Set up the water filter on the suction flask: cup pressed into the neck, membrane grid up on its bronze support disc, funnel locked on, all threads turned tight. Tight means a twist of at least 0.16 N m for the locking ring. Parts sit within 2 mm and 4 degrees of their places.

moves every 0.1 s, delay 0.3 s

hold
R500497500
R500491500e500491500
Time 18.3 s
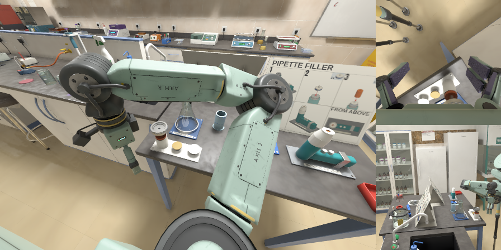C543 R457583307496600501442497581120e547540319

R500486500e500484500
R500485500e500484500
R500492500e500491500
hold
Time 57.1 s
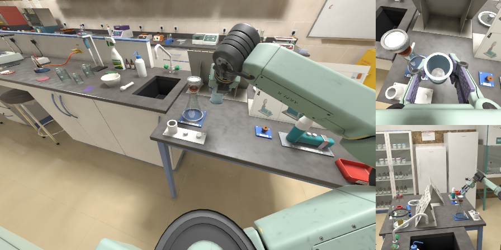C543 R530555366510569572599500487045e589545266

R465468491500495500500e484485524
R472474493500496500500e486493526
R482484496500497500500e490497519
R491492499
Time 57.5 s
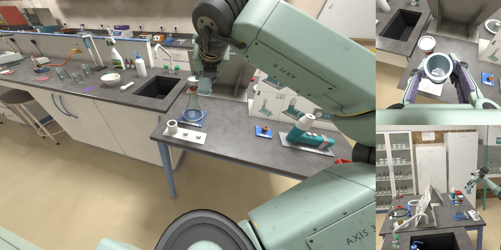C543 R515540360504569572600500495045e583539274

hold
hold
hold
hold
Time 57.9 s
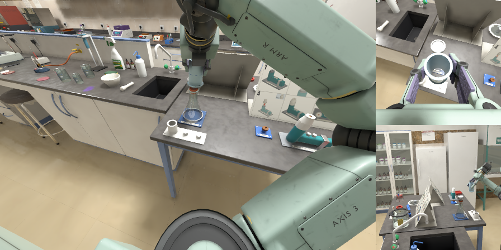C543 R508534359501569572600499499045e579536281

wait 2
R501500513
R501500527
R500501541e490502521
R500501550e487512535
R500501552e485513536
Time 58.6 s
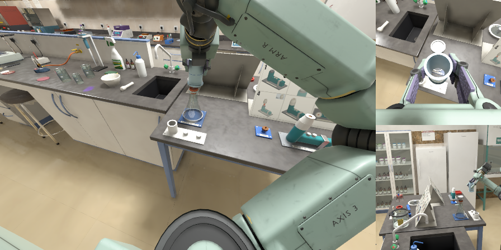C543 R508534361501569572600499499045e579536282

R500503549e485508528
R500508531
R500513515
R501513505
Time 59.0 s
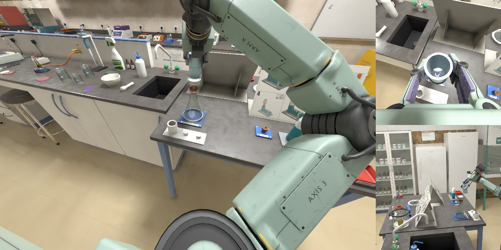C543 R509535380501570572600500499045e573539294

R501511501
R500510500
R499508499
R500505500
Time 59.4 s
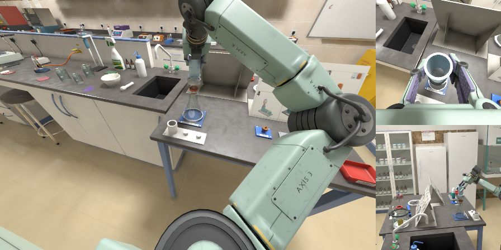C543 R509539389501569572600499499045e571541298

hold
hold
R500500500
hold
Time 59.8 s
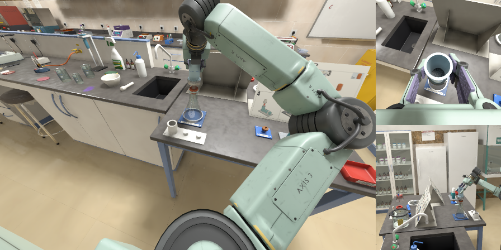C543 R509542389501569573600499499045e573543298

hold
hold
R500500500500500500519
hold
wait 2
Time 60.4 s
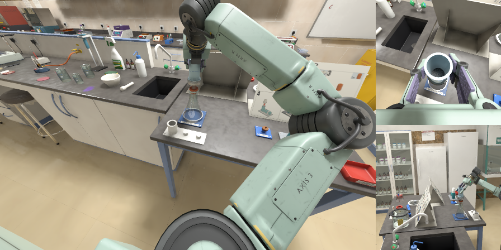C543 R509542389501569572600499499045e572543298

hold
hold
hold
hold
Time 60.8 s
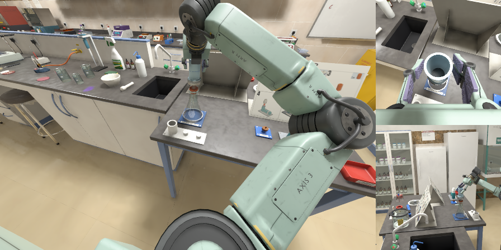C543 R509542389501569572600499499064e572543298

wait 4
R500499488
R500498475
R502494463
R506492458499501500524
R519488464498505500500
R534484474498508501500
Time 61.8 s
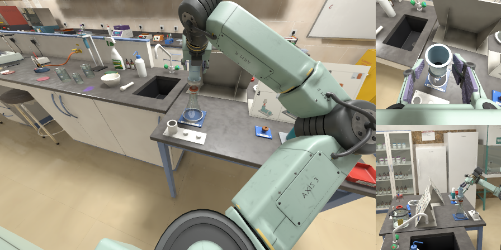C543 R509541382501569573600499499064e574543296

R545482483497511501500e510497478
R550482488497512500500
R550482490497512500500
R547482491497511500500
